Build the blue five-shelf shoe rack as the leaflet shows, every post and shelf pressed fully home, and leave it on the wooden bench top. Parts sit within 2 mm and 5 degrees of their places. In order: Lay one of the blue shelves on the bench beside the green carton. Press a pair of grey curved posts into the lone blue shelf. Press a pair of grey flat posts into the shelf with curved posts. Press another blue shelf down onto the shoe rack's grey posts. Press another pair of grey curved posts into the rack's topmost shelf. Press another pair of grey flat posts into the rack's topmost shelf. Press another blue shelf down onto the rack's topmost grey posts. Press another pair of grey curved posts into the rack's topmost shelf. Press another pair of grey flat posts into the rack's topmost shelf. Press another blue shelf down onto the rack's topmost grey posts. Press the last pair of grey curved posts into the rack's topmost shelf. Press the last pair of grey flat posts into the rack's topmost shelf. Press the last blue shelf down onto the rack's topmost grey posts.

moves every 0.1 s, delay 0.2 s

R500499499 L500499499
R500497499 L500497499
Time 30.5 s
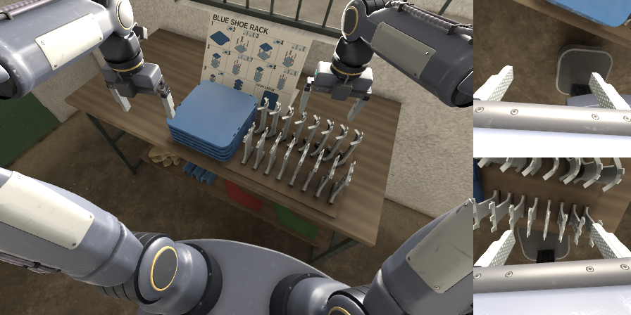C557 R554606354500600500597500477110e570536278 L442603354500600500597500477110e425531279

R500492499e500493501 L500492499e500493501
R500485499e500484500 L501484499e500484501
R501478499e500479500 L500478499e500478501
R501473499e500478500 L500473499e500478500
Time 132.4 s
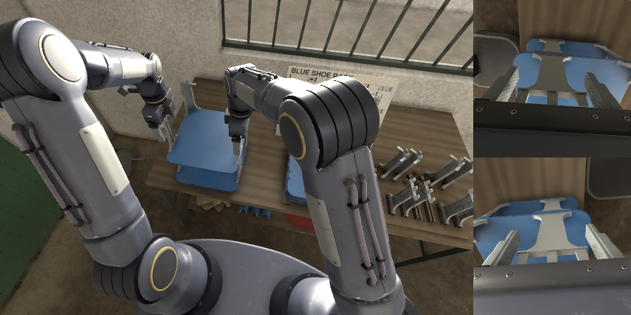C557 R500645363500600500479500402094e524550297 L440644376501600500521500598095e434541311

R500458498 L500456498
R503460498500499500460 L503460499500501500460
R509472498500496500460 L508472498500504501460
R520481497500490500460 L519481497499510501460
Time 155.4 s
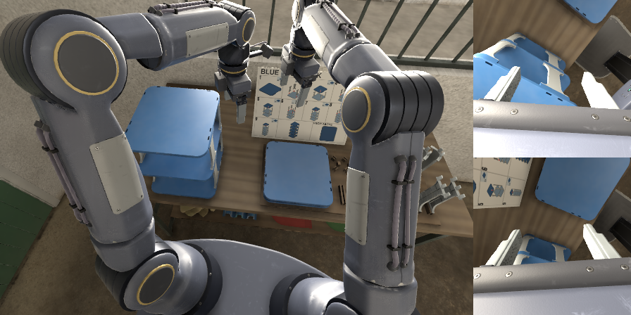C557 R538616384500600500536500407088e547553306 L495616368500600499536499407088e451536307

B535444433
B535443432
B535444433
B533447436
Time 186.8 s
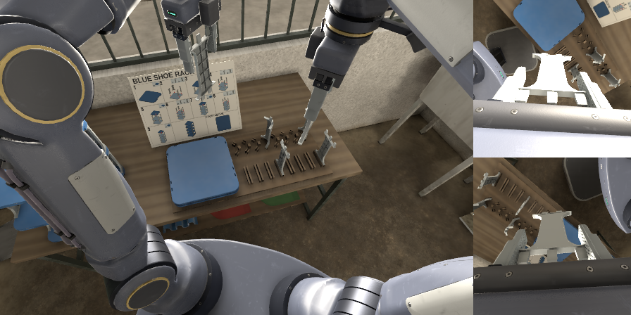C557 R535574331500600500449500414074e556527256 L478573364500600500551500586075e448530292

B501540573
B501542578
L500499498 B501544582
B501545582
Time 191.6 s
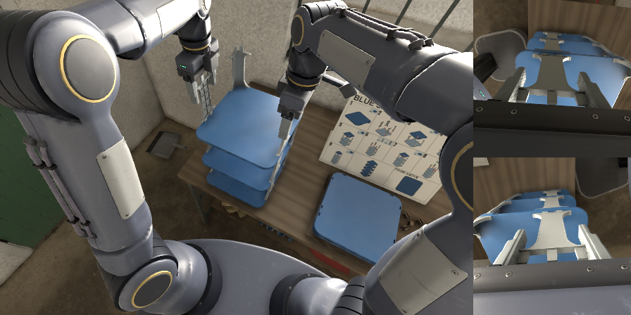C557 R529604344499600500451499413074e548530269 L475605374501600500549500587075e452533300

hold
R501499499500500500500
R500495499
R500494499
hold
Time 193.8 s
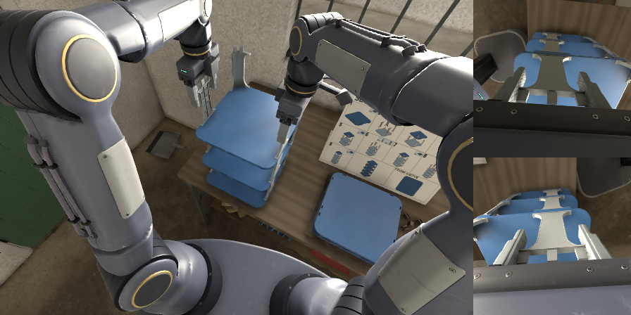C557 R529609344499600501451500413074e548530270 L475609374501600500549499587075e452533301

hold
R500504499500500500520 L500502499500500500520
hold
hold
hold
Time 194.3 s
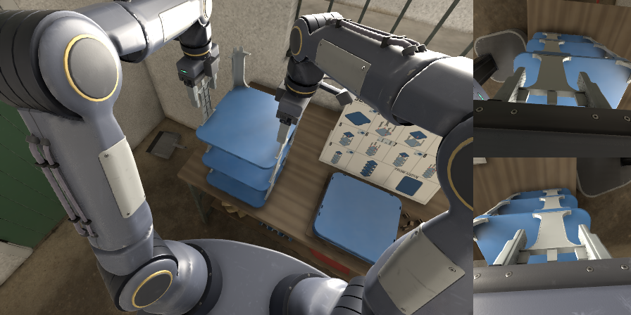C557 R529608344498600501451500413074e548530270 L475609374501600500550500587075e452533301

hold
R500500498500500500500
R500491498 L500491498
R500478498 L501478498
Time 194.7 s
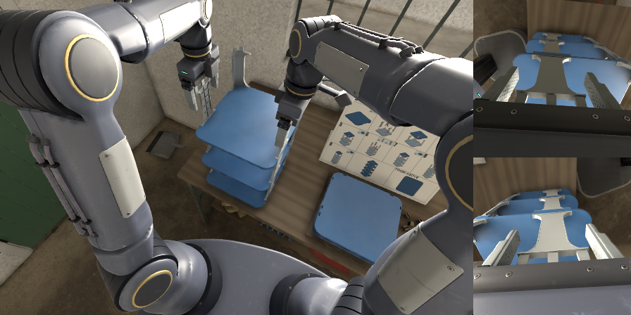C557 R529610343498600500451499413094e548530270 L475609374501600500549500587095e452533301

R500465499 L501465499
R500456499 L500456499
R504459498500498500460 L503459498500502500460
R510469498500493500460 L509469497500505500460
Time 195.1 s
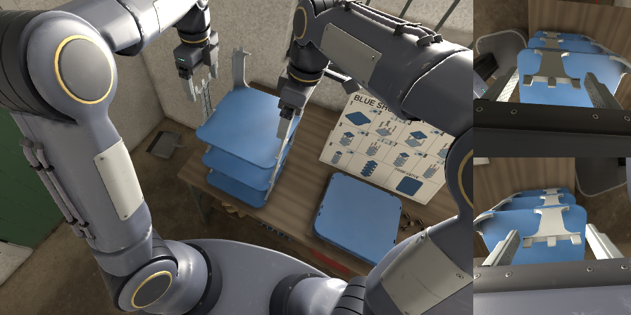C557 R528597344498600501451500413094e549529268 L475596374501600500549499587095e451532299

R521479498500485499460 L518478496500512501460
R533483498500475499500 L529482494501521501461
R540484498500467499500 L535484494501528501500
R542485499500462499471 L535485494500532500500
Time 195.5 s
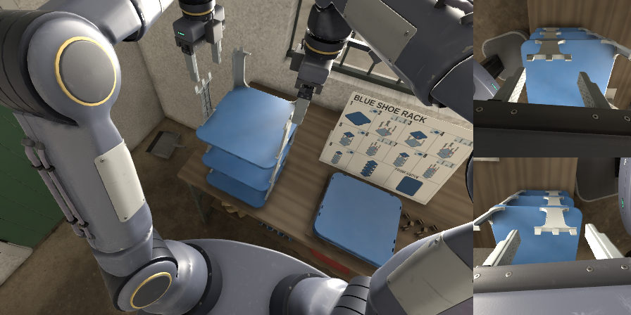C557 R537586343499600500470500405079e554529266 L482585373500600501564499577060e454532299

R538487501500460499500 L531487496500533500500
R534489503500459499500 L527489498501534500500
R531490505500459499500 L524490499501534500500
R528491505500460499500 L521491500500533500500
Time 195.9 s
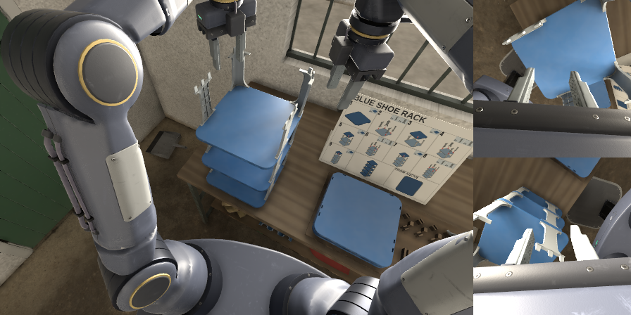C557 R555580344500600500534500406050e561529266 L496579371500600502595499532050e458534302

R526493506500460499500 L519493501500533500500
R524495506500460499500 L518495501501533500500
R523496506501461499500 L516496500501533500500
R523497506501460500500 L516498500501533500500
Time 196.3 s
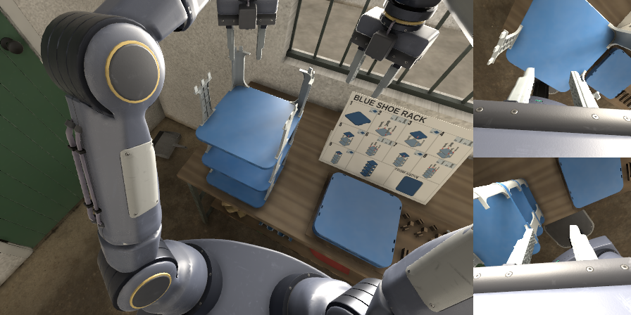C557 R564578347501600500576500435050e565531269 L504577372501600502599499490050e463536306

R523499506501459500500 L516499500501534500500
R523501506501460499500 L517501500501534499500
R523502505501460499500 L517502500501533499500
R524504504501459500500 L518504499501533500500
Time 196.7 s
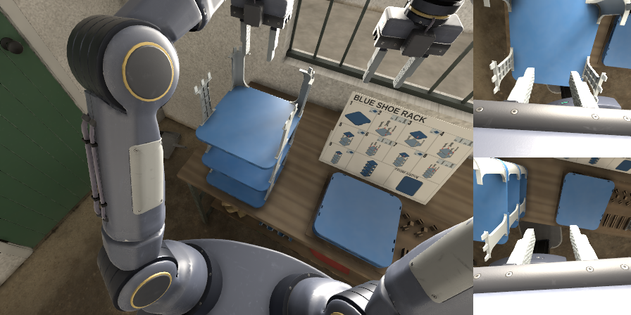C557 R574577350500600502599500489050e569533271 L511577372502600502582500443050e465539309

R525506503501460500500 L520506497500533500500
R528508502501460500500 L522507496500533499500
R531509500501460500500 L524510494500533499500
R533511498501460500500 L527512493501533499500
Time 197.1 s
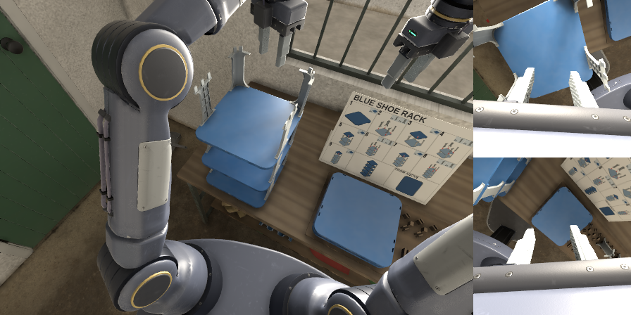C557 R586580352498600503588500547050e574535273 L520579372504600501545499411050e469542313

R536514496500460500500 L530514491501533499500
R540516494500461500500 L533516488500533499500
R537515494501466501500 L532515488500529499500
R529512494501475501500 L525512491500521499500
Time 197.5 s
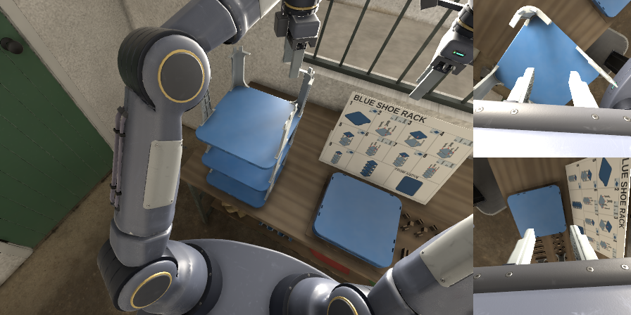C557 R604587350496600501543501590050e581538275 L534586368505600499492499400050e475545315

R518507495500484500500 L515508494500513499500
R507502497500492499500 L505503496
hold
R497499499
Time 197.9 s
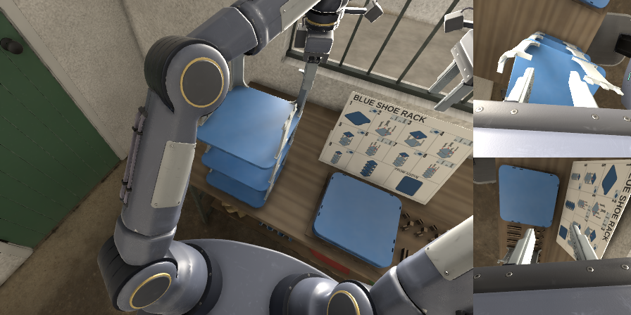C557 R610590349495600501523501597050e585540275 L540589366505600498476500403050e479547316

hold
hold
hold
R497499500 L497499500
hold
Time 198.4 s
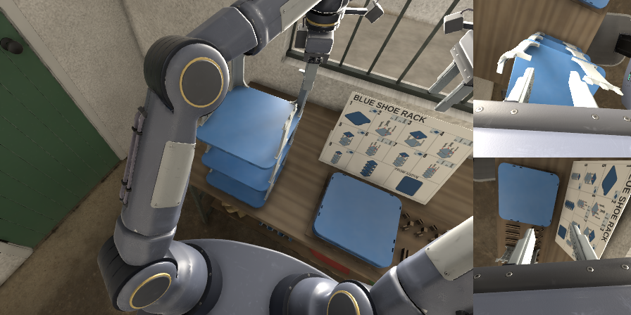C557 R610590349495600501523500597050e585540275 L540589366506600498477500403050e479547316

hold
L498500499
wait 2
B502497491
B504491475
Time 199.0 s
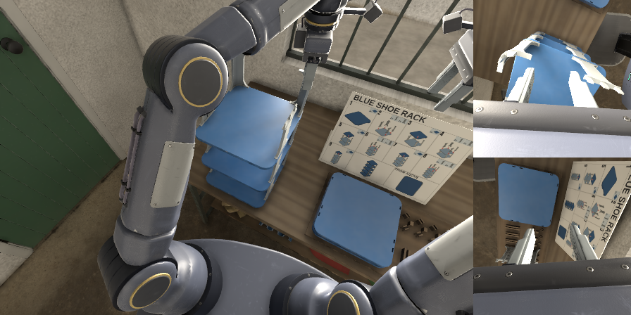C557 R610590349495600501523500597050e585540275 L540589366506600498477500403050e479547316

B507484457
B509479445
B509477439
B509477440
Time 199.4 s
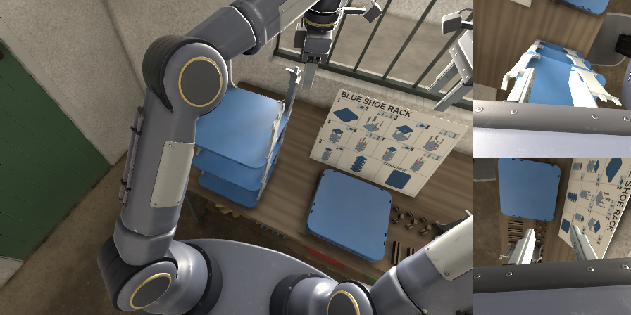C557 R610590349496600501523500597050e588540274 L540589366506600498477500403050e483547317

R498498498 B508481448
B506486462
B503492479
hold
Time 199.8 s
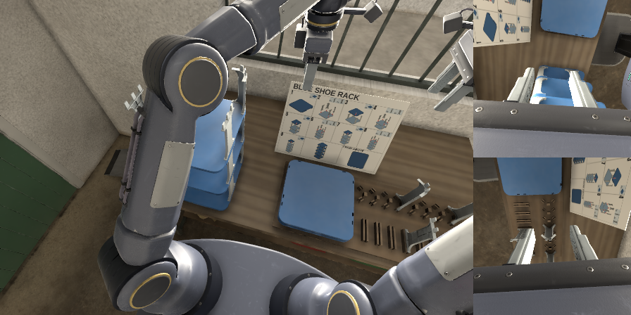C557 R610590349495600501523500597050e585540275 L539589366505600498477499403050e479547316

hold
hold
hold
hold
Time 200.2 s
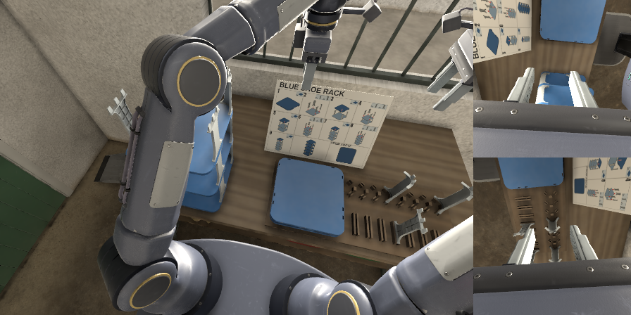C557 R610590349495600501523500597050e585540276 L539589366506600498477500403050e479547316

hold
hold
R499512498 L499512499
R500527497 L499528498
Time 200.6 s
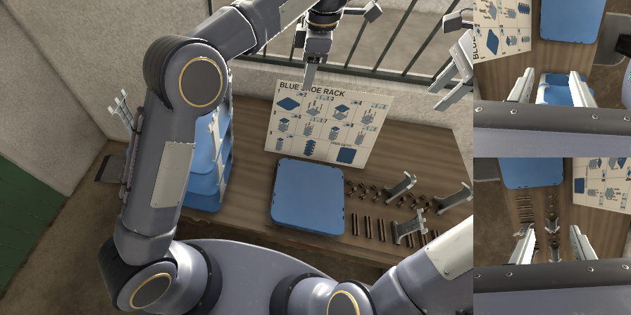C557 R610590349495600501523500597050e585540276 L540589366506600498477500403050e479547316

R499544496500501500500 L498544497500501500500
R497554495 L496555496
R495560494 L494560495
R494561493 L493560493
